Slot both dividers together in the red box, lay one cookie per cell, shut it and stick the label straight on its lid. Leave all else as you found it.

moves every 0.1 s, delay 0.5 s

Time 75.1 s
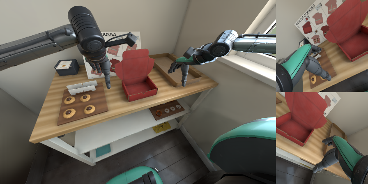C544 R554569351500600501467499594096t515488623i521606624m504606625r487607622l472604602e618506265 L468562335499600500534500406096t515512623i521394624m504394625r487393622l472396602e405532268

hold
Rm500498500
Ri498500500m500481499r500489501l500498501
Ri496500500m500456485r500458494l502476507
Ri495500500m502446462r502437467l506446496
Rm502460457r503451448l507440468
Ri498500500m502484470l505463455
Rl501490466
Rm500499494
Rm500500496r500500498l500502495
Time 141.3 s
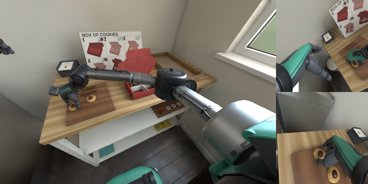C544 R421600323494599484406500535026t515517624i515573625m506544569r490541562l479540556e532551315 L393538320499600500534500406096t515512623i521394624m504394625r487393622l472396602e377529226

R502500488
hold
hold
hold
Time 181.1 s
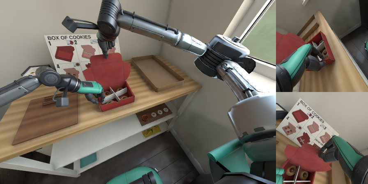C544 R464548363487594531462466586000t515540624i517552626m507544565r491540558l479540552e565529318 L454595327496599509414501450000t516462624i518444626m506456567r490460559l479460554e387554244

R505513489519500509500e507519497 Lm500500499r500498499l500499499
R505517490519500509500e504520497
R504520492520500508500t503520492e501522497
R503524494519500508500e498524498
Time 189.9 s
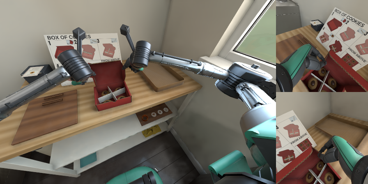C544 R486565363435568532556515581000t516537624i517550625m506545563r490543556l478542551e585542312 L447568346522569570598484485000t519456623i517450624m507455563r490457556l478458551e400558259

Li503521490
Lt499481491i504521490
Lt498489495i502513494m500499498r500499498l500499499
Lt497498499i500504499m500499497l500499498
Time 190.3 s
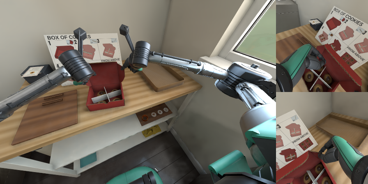C544 R485565363434568532555515582000t515538624i517550625m506545563r490543556l478542551e585543312 L448568346523568569597484484000t518457623i517448625m507455563r490457556l478458551e400558259

L501499500t497501499i500501499m500499500r500500501l500500501
Lt498500499m500501504r500501503l501502503
Lm500501505r500502504l501502504
Lm500501504r500502503
Lm500501503r500501502l501501502
Lt498501501i500500501m500501509r500502508l501502507
L496498496500502501500t499510501i499489501r500501507
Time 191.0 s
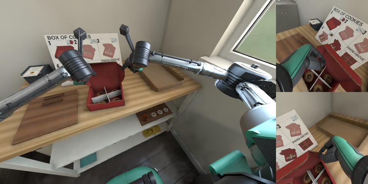C544 R485565363434568532555515582000t515538624i517550625m506545563r490543556l478542551e585542312 L448568346523568569597484484000t517460623i517448625m507454562r490456555l478458550e400558259

L489496488500506503500t499515501i499484501
L483493483500509505500t500515500i499484500
L480492483499510505500e476491475
L478491486499510505500
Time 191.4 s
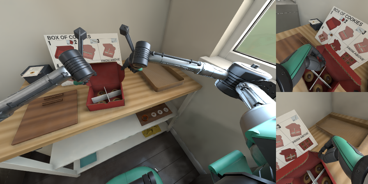C544 R485565363434568532555515582000t515538624i517550625m506545563r490543556l478542551e585542312 L448568346523568569597484484000t517460623i516447625m507456567r490459560l479460554e400558259

R500500500 L478491491499510506500t500501500
L478491494499510506500
L477490496499510506500
L480492502499508504500i500501500
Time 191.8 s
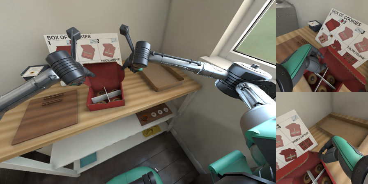C544 R485565363434568532555515582000t515538624i517550625m506545563r490543556l478542551e585543312 L443566341525570567596489475016t515475624i515431626m507456575r490460566l479461560e392556251

L487497510499505502500
L493501513
L498501508500501501500
hold
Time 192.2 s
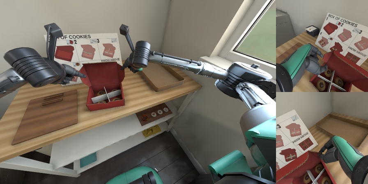C544 R485565363434568532555515582000t515538624i517550625m506545563r490543556l478542551e585542312 L434562337529573562592496461019t515477624i515429626m507456575r490460566l479461560e385552241

L500499500
hold
hold
hold
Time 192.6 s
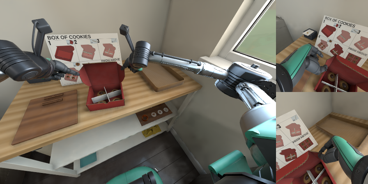C544 R485565363434568532555515582000t515538624i517550625m506545563r490543556l478542551e585543312 L429561341531575559589498455019t515477624i515430626m507456575r490460566l479461560e384552240

L500507506500501500500t500496501i500506500
L501513512499502500500e502502504
L502514514t500495500i500506500
L503510512t499494500i500507500
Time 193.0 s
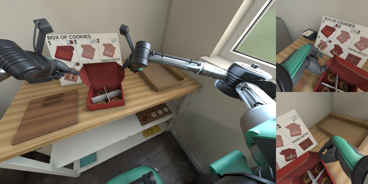C544 R485565363434568532555515582000t515538624i517550625m506545563r490543556l478542551e585543312 L429561341530575559589499455019t515477624i515430626m507456575r490460566l479461560e384552240

L503506507t499494500i500506500
Lt500495500i501507500
R500499499 Lt500494500i501507500
Lt500494499i501507499
